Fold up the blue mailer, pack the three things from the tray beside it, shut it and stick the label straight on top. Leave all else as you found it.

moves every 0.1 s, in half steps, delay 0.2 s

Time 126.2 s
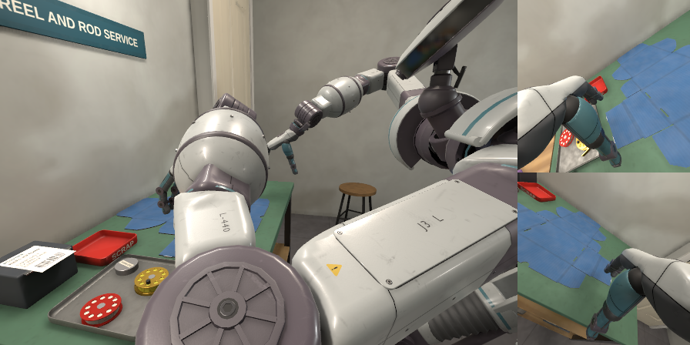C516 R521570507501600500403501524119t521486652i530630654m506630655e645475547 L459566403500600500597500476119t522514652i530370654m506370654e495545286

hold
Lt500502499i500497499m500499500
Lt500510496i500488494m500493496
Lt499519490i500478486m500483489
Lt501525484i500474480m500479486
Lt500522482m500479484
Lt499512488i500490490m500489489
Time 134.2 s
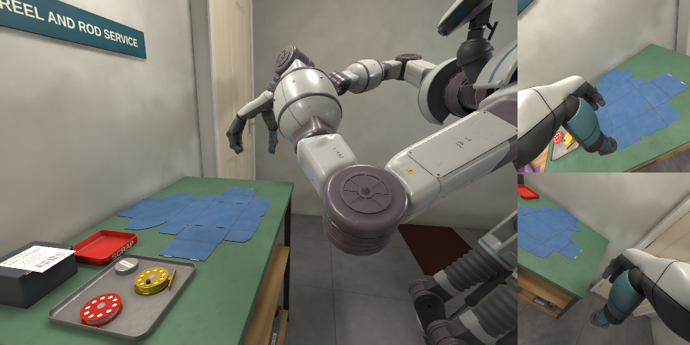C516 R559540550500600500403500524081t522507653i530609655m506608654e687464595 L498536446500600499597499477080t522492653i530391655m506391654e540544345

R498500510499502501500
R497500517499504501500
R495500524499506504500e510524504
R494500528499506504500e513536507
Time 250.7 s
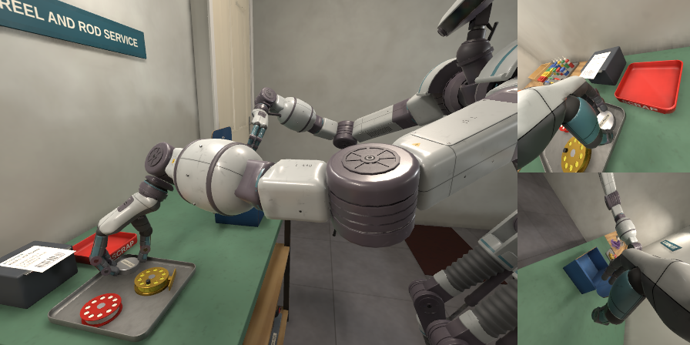C516 R496548523463592487502486401069t521513653i530603654m506603655e610545574 L421592385500600500581500559042t521474653i530411654m506412654e539533335

hold
L500464500t501487497i500509498m501503499
L500424500
L500402500t500491498i500507499m500504499e492458491
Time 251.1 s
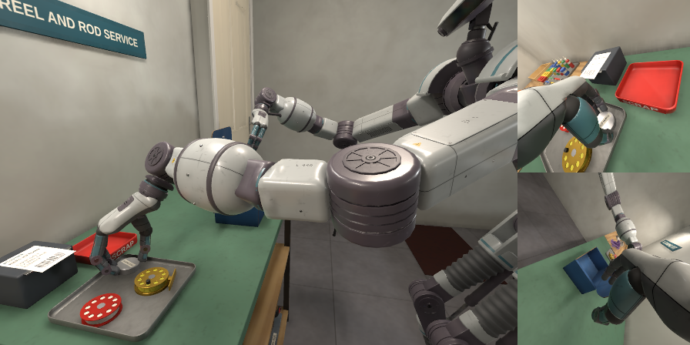C516 R496548523463592487502486401069t521513653i530603654m506603655e610545574 L422591385500600500581500559041t521473653i530411654m506412654e539532335

L504404501500502500500t499508502i500494502m500498501e493458490
L518424507500510500500t499510503e500468477
L525458512501514499500
L514484506
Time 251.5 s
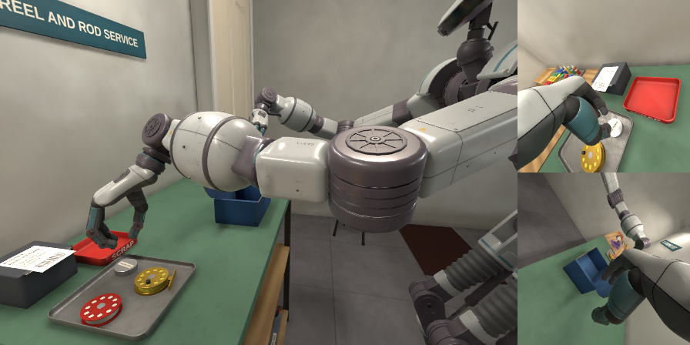C516 R496548523463592487502486401069t521513653i530603654m506603655e610544574 L422571385499600500582501557028t522464652i530417654m506415654e539524331

L501496501
hold
L499506499t500501500i500498500m500499500
L494524494500496500500t500503500i500496500m500497500
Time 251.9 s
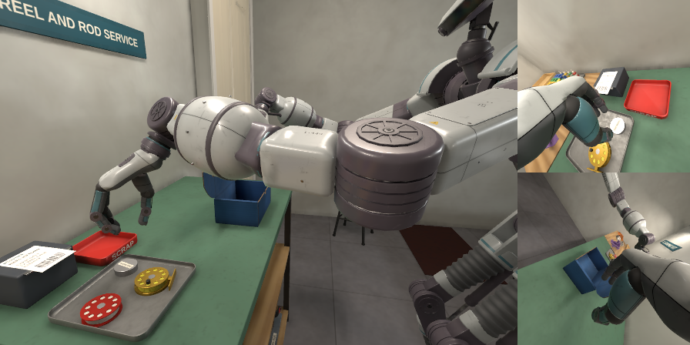C516 R496548523463592487502486401069t521513653i530603654m506603655e610545574 L425568386500600500585500553038t521471653i530413655m506413654e539524330

L490542493500494500500t500502500i500498500m500499500
L487552493500494500500t500505500i500496500m500496500
L487550493500494500500t500502500i500499500m500499500
L489548491499494501500t500505500i500496500m500495500
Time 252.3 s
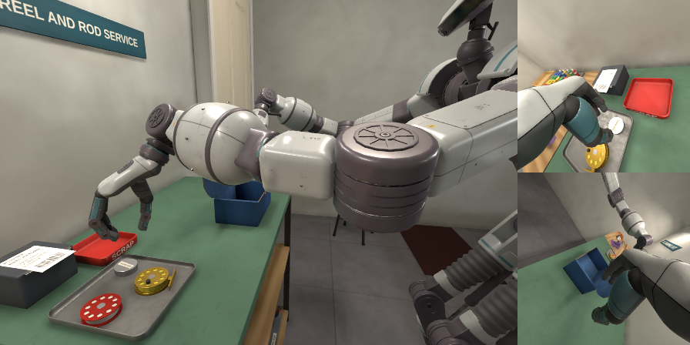C516 R496548523463592487502486401069t521513653i530603654m506603655e610544574 L424574386500600501583500555042t521473653i530410655m506411654e539527332

L492546494499494501500t500506500i500494500m500494500
L496548496e500512508
L497544500
L499542499500500500500
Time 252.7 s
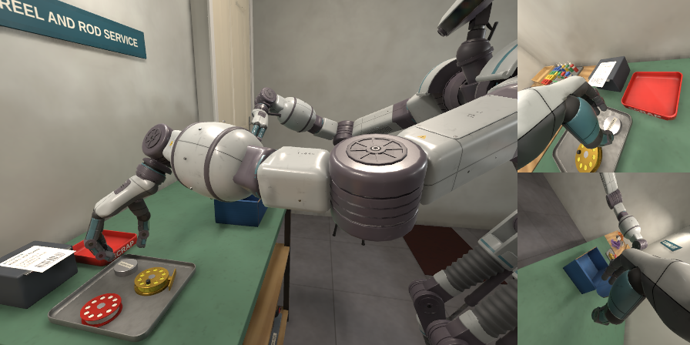C516 R496548523463592487502486401069t521513653i530603654m506603655e610544574 L421585384500600500581500559053t521479653i530405655m506405654e539531334

L500538500t501501500
L500524500
L501510501
hold
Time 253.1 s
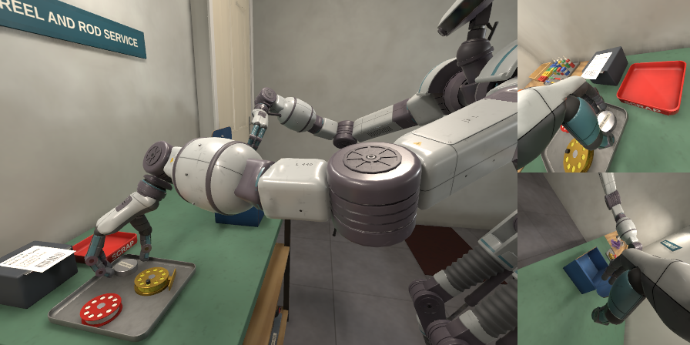C516 R495548523463592487502486401069t521513653i530603654m506603655e610544574 L421593384500600500581500559057t521481653i530403655m506403654e540534335

hold
L500502500t500497500i500503500m500502500
Lt500494500i500506500m500506500
Lt500491500i500510500m500509500
Lt500495500i500505500m500505500
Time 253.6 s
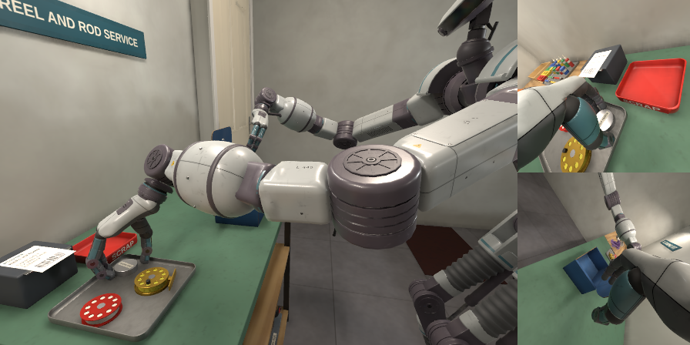C516 R496548523463592487502486401069t521513653i530603654m506603655e610544574 L421593384500600500581500559054t521479653i530405655m506405654e540534335

Lt500496500i500506500m500505500
Lt500496499i500504499m500501500
Lt501487498i500509498m500503499
L500502500t501479495i500513497m500505498
Lt502478495m500506498
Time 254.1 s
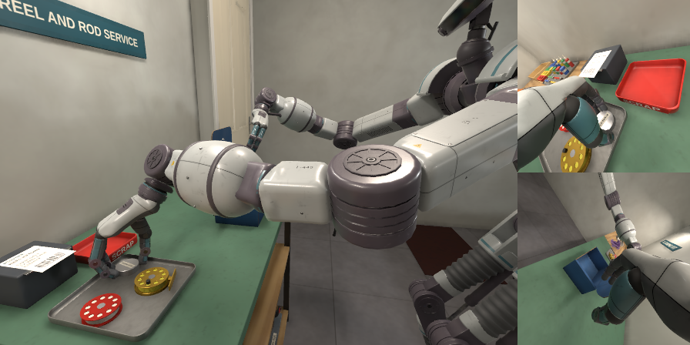C516 R496548523463592487502486401069t521513653i530603654m506603655e610544574 L421593384500600500581500559045t521476653i530411655m506411655e540534335

Lt502478495i500514497m500507498
hold
hold
L500462500i499514497
L500424500
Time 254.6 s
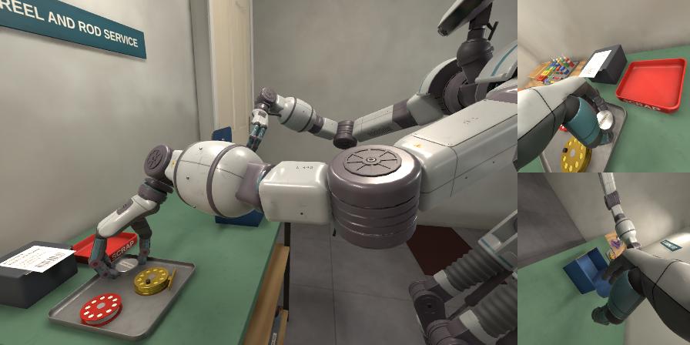C516 R496548523463592487502486401069t521513653i530603654m506603655e610544574 L421593384500600500581500559042t521474653i531411654m506411654e540534335

L500400500e492456489
L507406502500502500500e492454486
L518422507500512500500e500470477
L532450519499522499500e510486468
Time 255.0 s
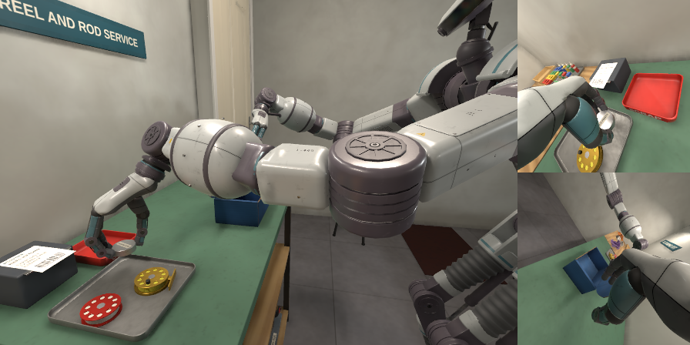C516 R496548523463592487502486401069t521513653i530603654m506603655e610545574 L422575384499600500581500559042t521474653i530411654m506411654e539526332

L545474523499528499500e519494456
L555488528501534499500
L560492531501536499500
L562494532501538499500
